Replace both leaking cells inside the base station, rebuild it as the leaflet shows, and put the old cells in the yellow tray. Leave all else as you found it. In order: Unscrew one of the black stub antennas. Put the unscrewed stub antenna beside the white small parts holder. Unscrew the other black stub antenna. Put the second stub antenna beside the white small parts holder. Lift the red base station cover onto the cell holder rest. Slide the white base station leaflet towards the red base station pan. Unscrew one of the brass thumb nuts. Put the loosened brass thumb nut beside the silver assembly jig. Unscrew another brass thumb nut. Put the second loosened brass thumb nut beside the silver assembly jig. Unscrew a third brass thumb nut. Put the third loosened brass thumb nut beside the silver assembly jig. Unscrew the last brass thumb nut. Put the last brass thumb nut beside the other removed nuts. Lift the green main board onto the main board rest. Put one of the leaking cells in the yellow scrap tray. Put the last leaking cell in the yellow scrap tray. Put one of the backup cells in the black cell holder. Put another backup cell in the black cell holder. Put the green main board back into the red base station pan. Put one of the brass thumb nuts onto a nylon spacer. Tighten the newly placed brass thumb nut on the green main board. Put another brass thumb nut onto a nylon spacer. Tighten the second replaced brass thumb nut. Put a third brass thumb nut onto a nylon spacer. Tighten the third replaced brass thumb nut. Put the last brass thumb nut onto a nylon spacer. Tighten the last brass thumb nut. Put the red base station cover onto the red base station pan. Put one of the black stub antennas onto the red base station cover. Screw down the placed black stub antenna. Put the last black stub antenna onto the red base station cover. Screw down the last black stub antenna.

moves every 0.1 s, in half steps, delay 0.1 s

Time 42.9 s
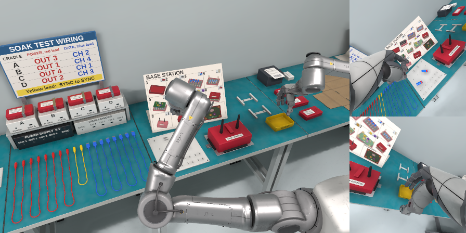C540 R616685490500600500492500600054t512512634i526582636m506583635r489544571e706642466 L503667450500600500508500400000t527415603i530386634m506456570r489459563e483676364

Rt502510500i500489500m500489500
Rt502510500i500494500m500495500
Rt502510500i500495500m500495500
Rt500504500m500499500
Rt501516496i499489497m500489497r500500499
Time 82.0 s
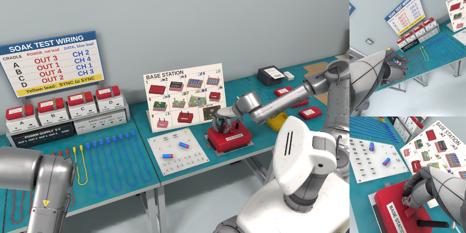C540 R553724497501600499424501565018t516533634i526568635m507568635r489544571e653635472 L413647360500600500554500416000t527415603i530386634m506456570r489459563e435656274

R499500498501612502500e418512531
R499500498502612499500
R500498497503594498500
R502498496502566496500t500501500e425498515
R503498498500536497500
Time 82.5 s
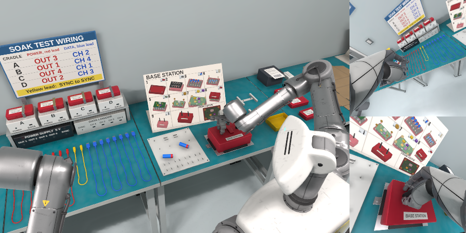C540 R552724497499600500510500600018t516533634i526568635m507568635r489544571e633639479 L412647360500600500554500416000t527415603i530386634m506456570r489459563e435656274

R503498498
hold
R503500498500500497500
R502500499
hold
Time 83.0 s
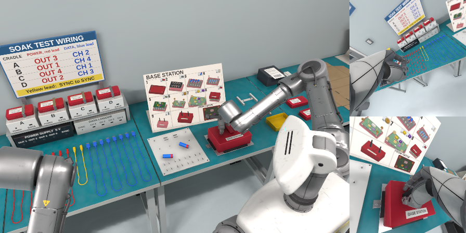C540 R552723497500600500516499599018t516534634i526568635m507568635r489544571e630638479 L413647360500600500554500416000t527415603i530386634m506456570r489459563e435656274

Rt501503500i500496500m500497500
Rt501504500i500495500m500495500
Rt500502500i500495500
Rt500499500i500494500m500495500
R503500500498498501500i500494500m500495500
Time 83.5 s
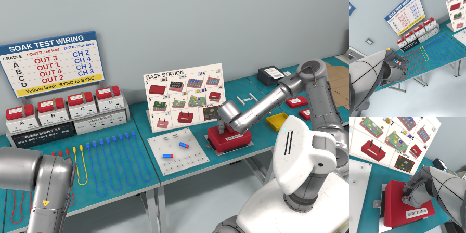C540 R552723497501600500516499599011t516535635i526562636m507563635r489544571e630638479 L413647360500600500554500416000t527415603i530386634m506456570r489459563e435656274

Ri499494500m500498500
Rt501505499i499498499m500499499
Rt501512497i498497498m500497498r500500498
R502500499500492500500t502517495i498494497m499494497r500500497
R502498499500480500500t501511497i499495498m500495498r500500497
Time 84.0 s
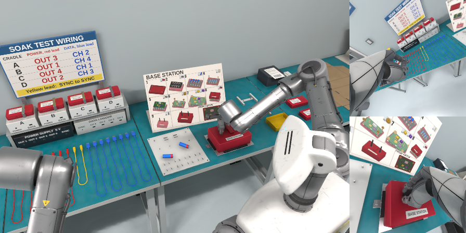C540 R552724497500600500513500599008t516536634i525560636m507561635r489544570e631638479 L412647360500600500554500416000t527415603i530386634m506456570r489459563e435656274

R503498500500462500500t501510497r500500497
R503498500500444500500t500510497r500500497e553500490
R503498500501422502500t500511497r500500497
R503498500500402503500t501513496i499495498m499494497r500500497e584498475
R504498499498390501500t501514496i498494498r500501497
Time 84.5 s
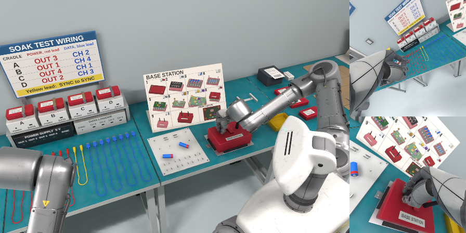C540 R552724497501600500457501590007t516537634i526558635m507561635r489544565e646638476 L413647360500600500554500416000t527415603i530386634m506456570r489459563e435656274

R506500501498386501500t501515495m499494497r500501497e558480473
R504498502500404503500t500514495
R502498503500432503500t500514495i499493497r500501498
R501498502500452503500t500513496i499492497
R501498502500458503500t500513496r500501499
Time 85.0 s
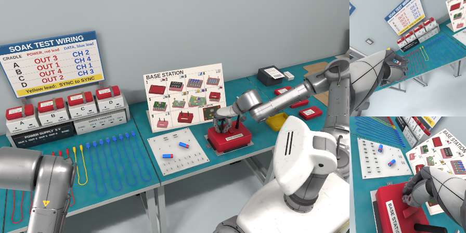C540 R552724496501600500407501537006t516538634i526559635m506560634r489545561e652632471 L413647360500600500554500416000t527415603i530386634m506456570r489459563e435656274

R503498500498460501500t500514496i498494498r500501499
R502498503500462500500t500514496
R501498504500464500500t499513495i498493497e442446497
R500498503502468499500t499513496
R500498500500468500500t499513496
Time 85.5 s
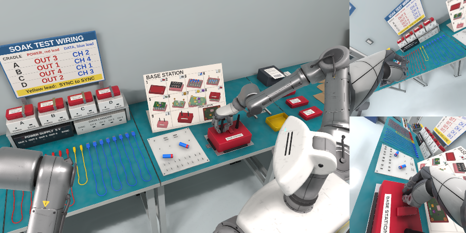C540 R552724497500600501400500504006t516537634i526559635m506560634r489546560e644622471 L412647359500600500554500416000t527415603i530386634m506456570r489459563e435656274

R503498500500468500500t499514495
R503498500500468500500t499514495
R500498500499470498500t499513495
R500498500499468498500t498513496
R500498500499446498500t498513496e480546520
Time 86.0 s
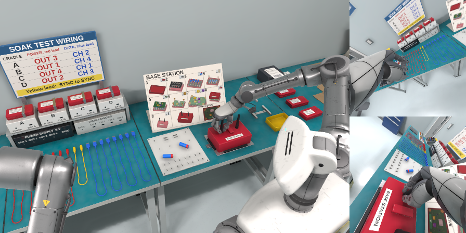C540 R552724497500600501403501476005t517538634i526559635m506560634r489546560e647633474 L413647360500600500554500416000t527415603i530386634m506456570r489459563e435656274

R500498500500414500500t498513496e455558530
R500498500498392501500t498513496e427556534
R500498500497384500500t498513496
R500498500497384500500t498513496e398542526
R499498498499386498500t498513496
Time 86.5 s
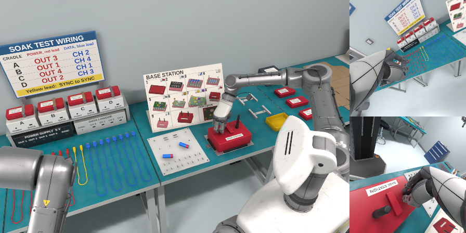C540 R552724497499600501459500409005t517538634i526559635m506560634r489546560e631646481 L413647360500600500554500416000t527415603i530386634m506456570r489459563e435656274

R500498497499386498500t497513496e397526511
R500498497500386497500t497513495
R500498497500384497500t497513495e410502499
R500498497500386497500t497513495e421492496
R500498497500402497500t497513495
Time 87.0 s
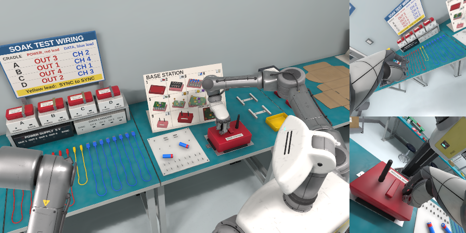C540 R552724497499600499548500412005t517538634i526559635m506560634r489546560e613649482 L413647360500600500554500416000t527415603i530386634m506456570r489459563e435656274

R500498497502424499500t497513496
R500498497502452499500t497513496
Rt496513496
Rt496513495m501495498
Rt496513495
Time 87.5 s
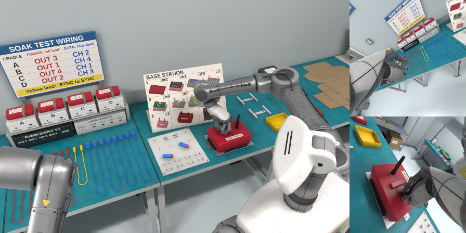C540 R552724497500600499583500444005t517538634i526559635m506560634r489546560e606648482 L413647360500600500554500416000t527415603i530386634m506456570r489459563e435656274

Rt496512496i498493497m500496498
Rt498505499i499497499m499498499
Rt500500501i499500500m499500500
R502498499500506500500t500499500i500501500
R502498499500514500500m500501500
R502500499500544500500t500499499i500501499e504500499
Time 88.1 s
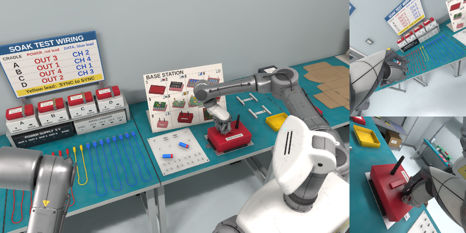C540 R552723497500600499581500441009t516536634i526561635m506561635r489546560e606648482 L413647360500600500554500416000t527415603i530386634m506456570r489459563e435656274

R504500499501582502500t500498500i500501500m500502500
R503498500501606502500t500497500i500502500m500503500e540496502
R503498500498612501500t500498500i500502500
R504498499498614501500e568490500
R504498499498614501500t500501500
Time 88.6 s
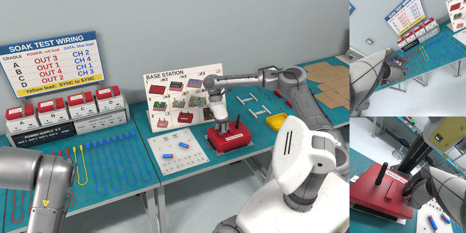C540 R552724497501600500505500400015t516533634i526564635m506565635r489546560e618647482 L413647360500600500554500416000t527415603i530386634m506456570r489459563e435656274

R504496499500614503500i500502500m500501500r500499503
R506498501500612503500i500503500m501502500r500498506e598474482
R506498501500612503500r500498508
R504498499501614502500r500499506e581450470
R503498498502604503500r500499505
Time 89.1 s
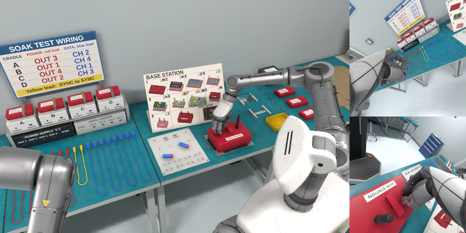C540 R552724497502600500417502444016t516534634i526567635m507567635r489544568e641638477 L413647360500600500554500416000t527415603i530386634m506456570r489459563e435656274

R503498498502590503500e534436471
R502498499502578503500m500501500
R500498497501558504500
R501498494501536504500
R503500498501524502500e465450487
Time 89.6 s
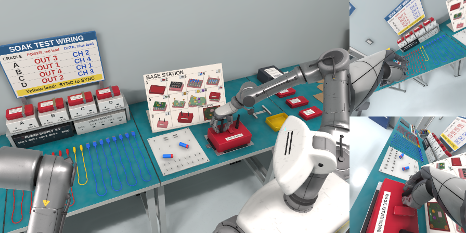C540 R552724497500600500400500502017t516534634i526567635m507568635r489543571e642621471 L413647360500600500554500416000t527415603i530386634m506456570r489459563e435656274

R504498499503520500500e466458489
R503498500502518499500
R502498493500518500500e521518504
R504502495498520501500
R503500498500520503500
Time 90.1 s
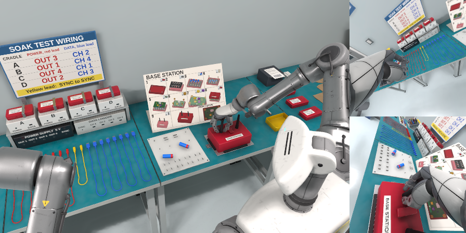C540 R552724496501600500402501519017t516534634i526567635m507568635r489543571e643620470 L413647360500600500554500416000t527415603i530386634m506456570r489459563e435656274

R503500500500520503500
R503498500501520502500
R502498499501520502500
R502500499500542500500
R503500498500578500500
